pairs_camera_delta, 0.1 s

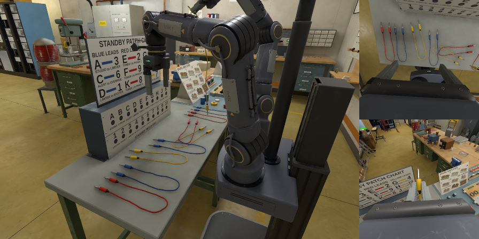R 74 -535 955, -60 17 78, 72 -29 63, 12. L -82 -123 752, 0 90 43, 44 -38 81, 110. Base. Camera 544, 1 -90 -43

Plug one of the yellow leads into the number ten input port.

R: position x=+0 y=+0 z=+0 grip=-12 | L: position x=+0 y=+0 z=+0 rotation rx=+0.0 ry=+0.0 rz=+0.1
